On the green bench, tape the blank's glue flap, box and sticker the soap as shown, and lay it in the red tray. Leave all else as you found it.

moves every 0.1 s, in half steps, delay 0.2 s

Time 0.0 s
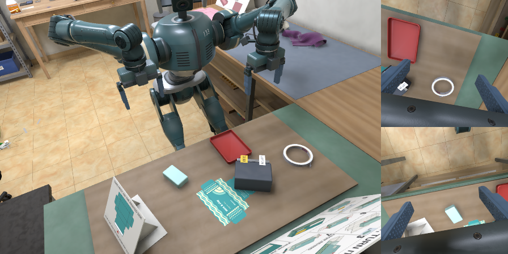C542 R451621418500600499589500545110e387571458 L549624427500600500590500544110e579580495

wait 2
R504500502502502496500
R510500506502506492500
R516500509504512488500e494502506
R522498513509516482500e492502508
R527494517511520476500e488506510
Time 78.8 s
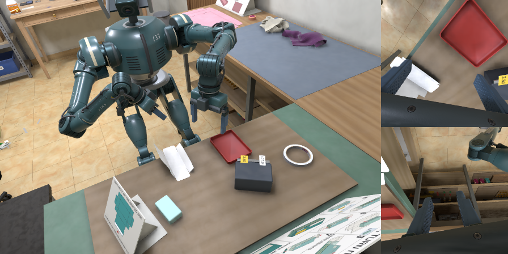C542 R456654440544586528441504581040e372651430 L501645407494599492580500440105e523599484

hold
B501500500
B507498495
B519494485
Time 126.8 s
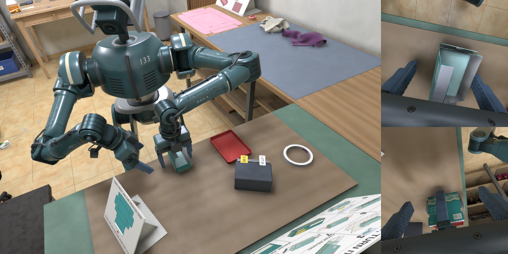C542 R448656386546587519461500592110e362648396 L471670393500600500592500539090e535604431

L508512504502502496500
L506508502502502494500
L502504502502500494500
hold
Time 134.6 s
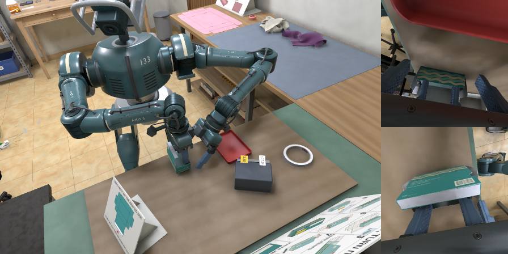C542 R477666394500600500461500592044e403619395 L483670398439574474539500408110e561623473

hold
hold
R496482498500502500514
R490464496 L498500500
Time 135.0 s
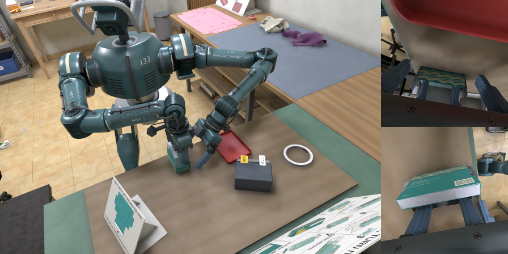C542 R477666394500600500461500592044e403619395 L483670398439574474539500408110e561623473

R488456496 L492500498
R490462496 L486502494
R490476496 L482502491
R490492496 L482502491
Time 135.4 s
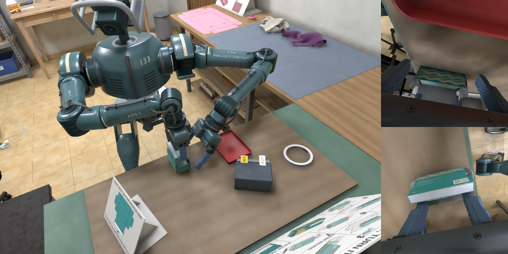C542 R475659393500600500462500593058e401616394 L482670398439574474539500408110e561623472

R492500498 L484500491
L486500494
hold
hold
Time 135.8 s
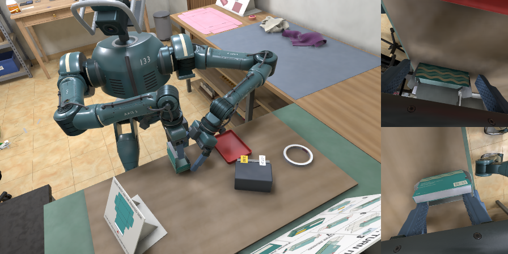C542 R474657393500600500462500593058e400614394 L478670396439574474539500408110e560624468

hold
L498500500500500500466
hold
hold
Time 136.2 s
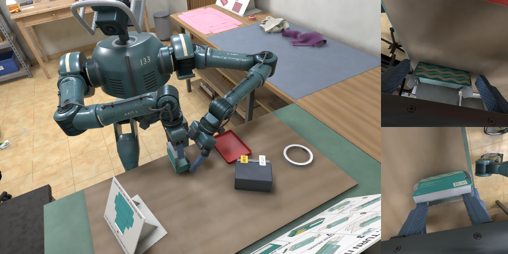C542 R474657393500600500462500593058e400615394 L478670396439574474539500408110e560624468

hold
hold
hold
hold
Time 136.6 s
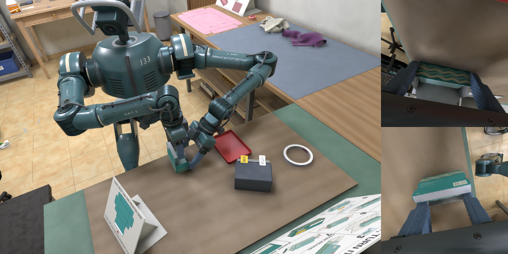C542 R474657393500600500462500593058e400615394 L478670396439574474539500408085e560624467

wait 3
R498498498
R492498496
R488496494
R490496496
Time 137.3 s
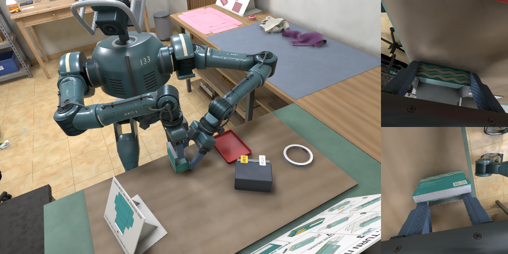C542 R474657393500600500462500593058e400614394 L478670396439574474539500408085e560624467

R500498500
R512500506
R516500507
R510500504
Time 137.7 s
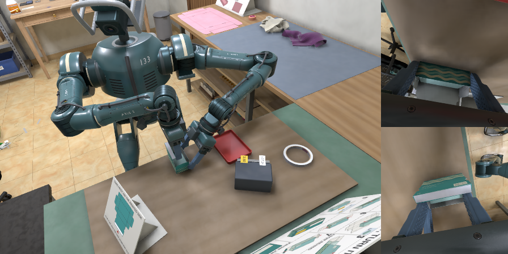C542 R472657392500600500462500593058e398614393 L478670396439574474539500408085e560624467

hold
hold
hold
R500500500500500500540
R500500500500500500540
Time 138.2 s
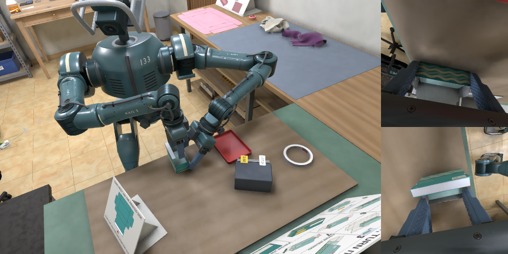C542 R474657393500600500462500593058e400614394 L478670396439574474539500408085e560624467

R500500500500500500540
R500500500500500500532
hold
hold
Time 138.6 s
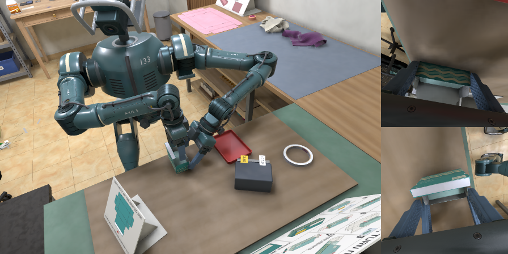C542 R474657393500600500462500593082e400614394 L478670396439574474539500408085e560624467

hold
hold
R500504500
R500514500
R500522498
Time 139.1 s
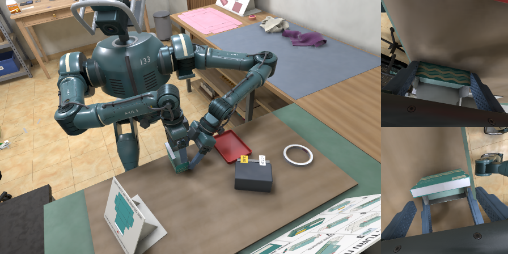C542 R474657393500600500462500593100e400614394 L478670396439574474539500408085e560624467

R500526498
R500526500e498508498
R500524500e498506498
R500516500
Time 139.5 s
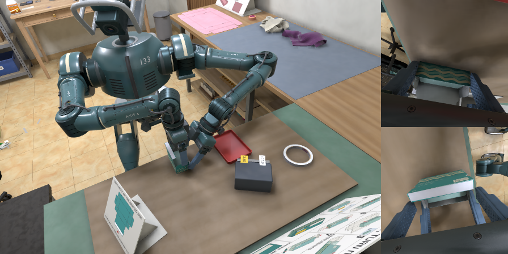C542 R474661393500600500462500593100e400616394 L478670396439574474539500408085e560624467

R500510500
hold
hold
R500498500500500500475
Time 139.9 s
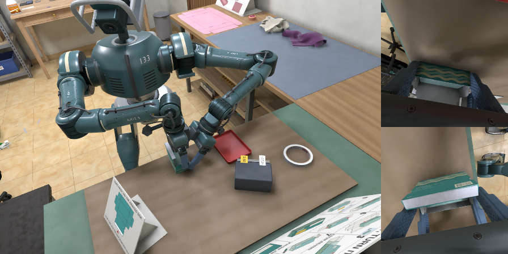C542 R474664393500600500462500593100e400618394 L478670396439574474539500408085e560623467

hold
hold
hold
hold
hold
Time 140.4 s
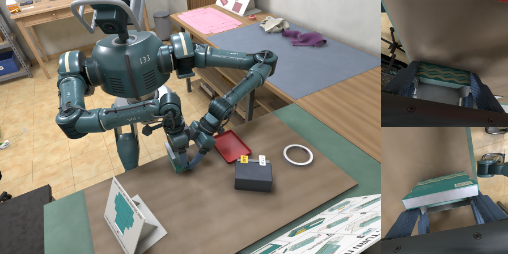C542 R474664393500600500462500593082e400618394 L478670396439574474539500408085e560623467

hold
hold
hold
R500506500
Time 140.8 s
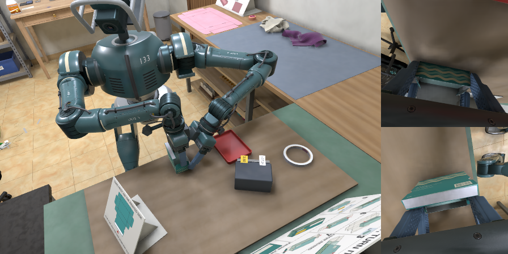C542 R474664393500600500462500593075e400617394 L478670396439574474539500408085e560623467

R500512500
R500518500
R500522500
R500522500
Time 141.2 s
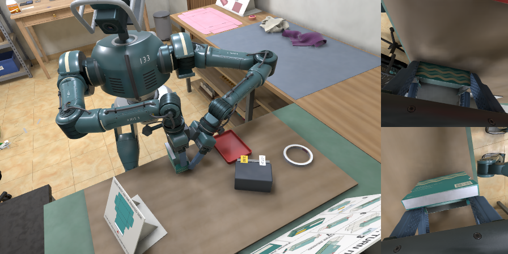C542 R474664393500600500462500593076e400618394 L478670396439574474539500408085e560623467

hold
hold
hold
hold
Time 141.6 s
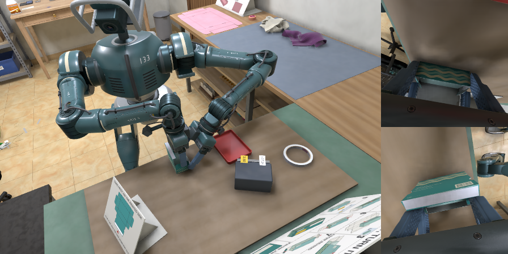C542 R474664393500600501462500593076e400618394 L478670396439574474539500408085e560623467

hold
hold
hold
hold
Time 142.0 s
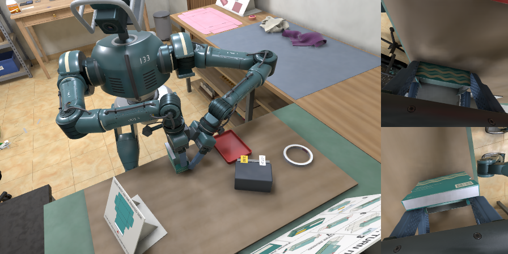C542 R474665393500600501462500593076e400618394 L478670396439574474539500408085e560623467

hold
hold
hold
R500516502
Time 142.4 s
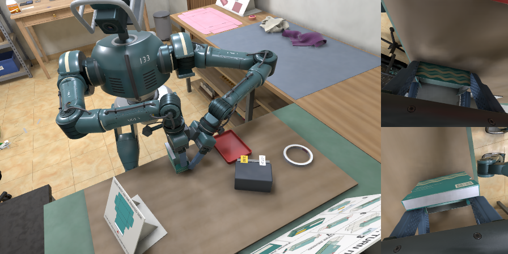C542 R474665393500600500462500593076e400618394 L478670396439574474539500408085e560623467

R500510502
R500504502
R500500502
hold
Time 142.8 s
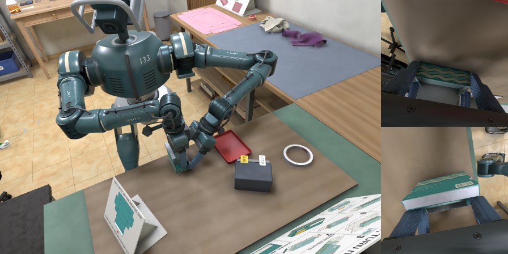C542 R474665393500600500462500593076e400618394 L478670396439574474539500408085e560623467

hold
L502500500500500500510
L502500500500500500507
hold
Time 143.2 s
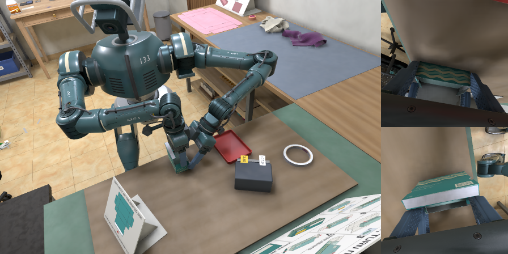C542 R474664393500600500462500593075e400618394 L478670396439574474539500408085e560623467

hold
L504500500
L506500502
hold
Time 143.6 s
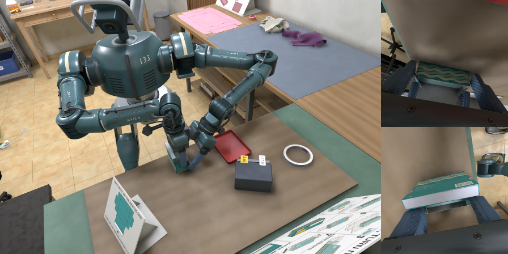C542 R474664393500600500462500593075e400618394 L478670396439574474539500408092e560623468

hold
R500500500 L514496506
L528494513
L522494509
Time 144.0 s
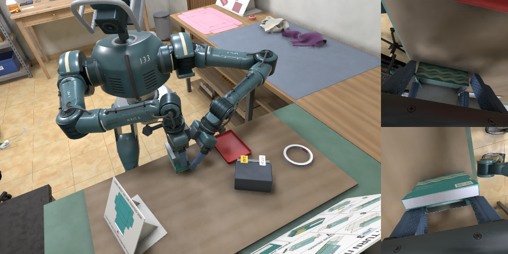C542 R474664393500600500462500593075e400618394 L479670396439574474539500408092e560623468

L508498502
hold
hold
hold
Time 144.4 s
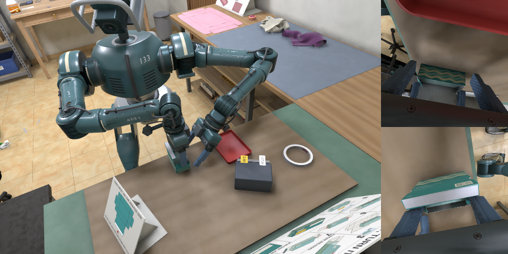C542 R474664393500600500462500593075e400618394 L482669398439574474539500408092e561622472

L500500500500500500476
hold
hold
hold
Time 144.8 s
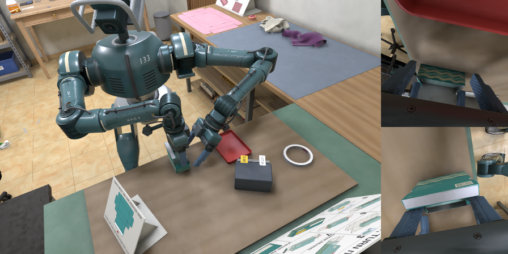C542 R474664393500600500462500593075e400618394 L482669398439574474539500408089e561622472

hold
hold
hold
L496502498
L492502498
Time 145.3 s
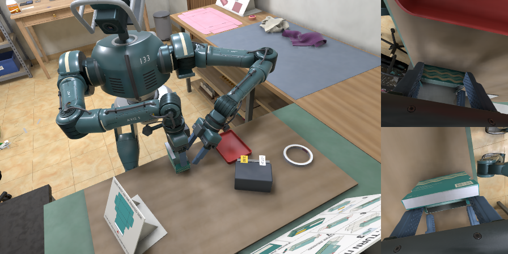C542 R474664393500600500462500593075e400618394 L482669398439574474539500408068e561622472

L490502496
L492500496
L496500498
hold
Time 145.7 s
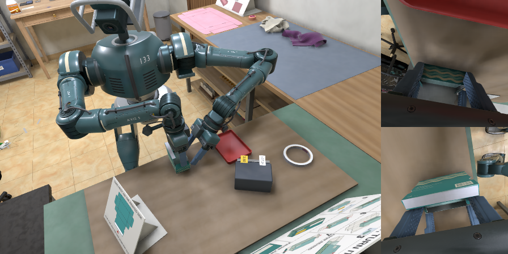C542 R474664393500600500462500593075e400618394 L481669397439574474539500408068e561622471

hold
hold
hold
R500504500500500500504
R500510500 L498500498
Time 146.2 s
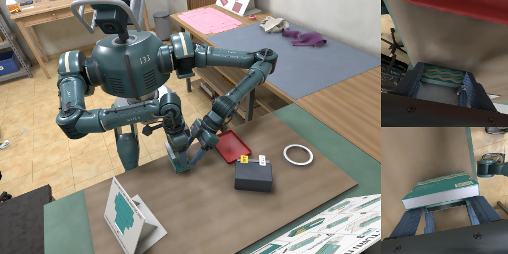C542 R474664393500600500462500593075e400618394 L481669397439574474539500408068e561623470

R500512500
R500512500
hold
hold
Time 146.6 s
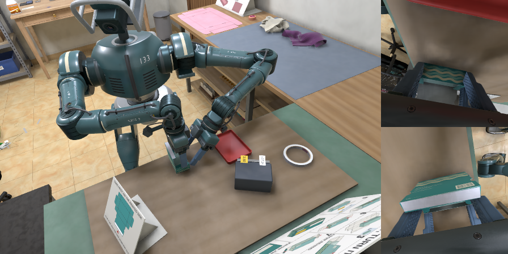C542 R474666393500600500462500593079e400618394 L480669397439574474539500408068e561623470

hold
R498514500 L500500500500500500527
R498520500
R498526500
R498532500 L500502498
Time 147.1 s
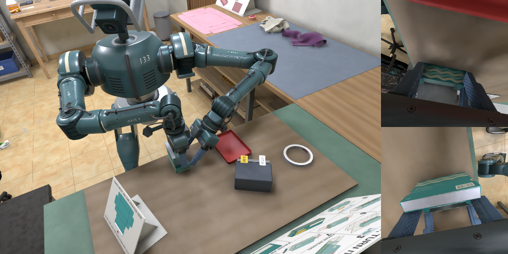C542 R474666393500600500462500593079e400619394 L480669397439574474539500408070e561623470

R498536500 L496504496
R498540500 L492506494
R498542500 L490508494
L490508494
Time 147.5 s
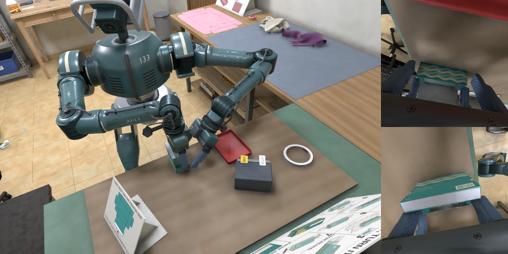C542 R474666393501600500462500593079e400619394 L480669397439574474539499408095e561623470

hold
hold
hold
hold
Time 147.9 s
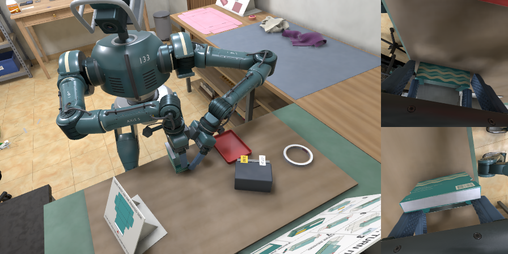C542 R474666393501600500462500593079e400619394 L478670396439574473539499408095e560623468

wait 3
L500502496
R498540500 L500502496500500502492
R498528500
R498516500 L502502496502500500500
R498504500
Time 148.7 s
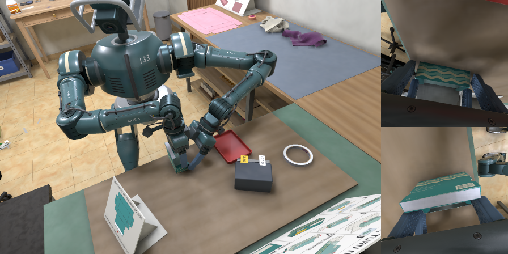C542 R474666393501600500462500593079e400619394 L478671396438574473539499408089e560623468

R498490500
R498480500 L502500498
R500474500
R500484500
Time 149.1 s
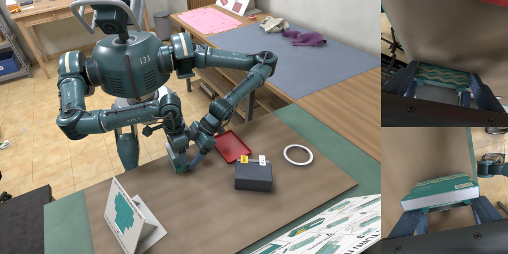C542 R474664393500600500462500593079e400619394 L478671396438574474539500408087e560624467

hold
hold
R504484500500500500477 L500502500500500500490
R506466500
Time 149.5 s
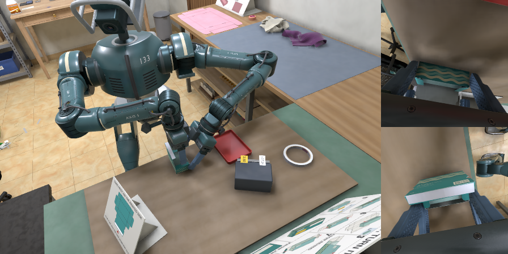C542 R474661393500600500462500593079e400617394 L478670396438574474539500408087e560623467

R502452500
R494452498500502498500
R478462491504502488500
R461480485511500476500e421510475
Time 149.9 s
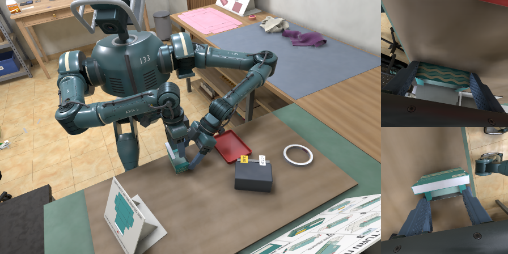C542 R475654393500600500462500593056e401614394 L478671396438574474539500408085e560623467

R449496478513500468500 L500502500500500500490e500498500
R451504480513500466500
R463514485509500478500
R478524491
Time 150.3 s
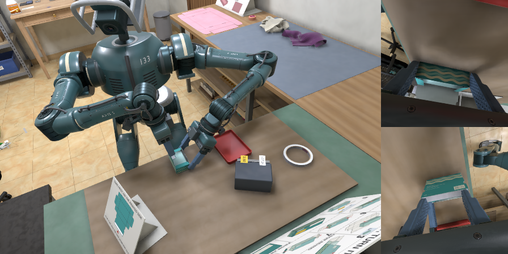C542 R466650390518598507463501593056e387615390 L478671396438574474539500408085e560624468

R498528498
R510528504
R526520511
R539512515
